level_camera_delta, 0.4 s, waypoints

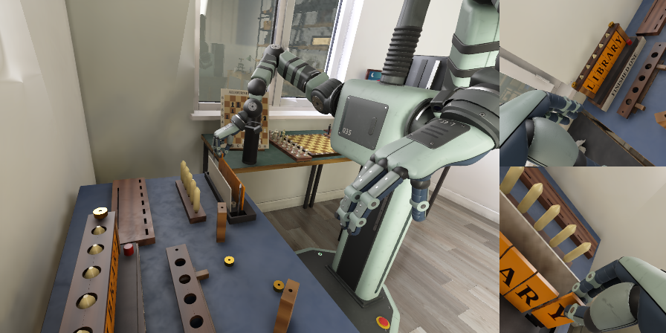R -70 348 858, -8 100 -2, -93 -8 -36, 0, tips 12 32 104, 20 44 106, 6 45 105, -8 36 47. L 170 153 241, -1 100 0, 98 1 17, 81, tips 13 10 103, 18 -89 104, 3 -89 105, -11 -90 102. Base. Camera 463, 4 41 91, 99 -10 0

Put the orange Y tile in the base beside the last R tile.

R500500499500500501500t502514494i498492497m499493497r500500500 L500500500 B500500500
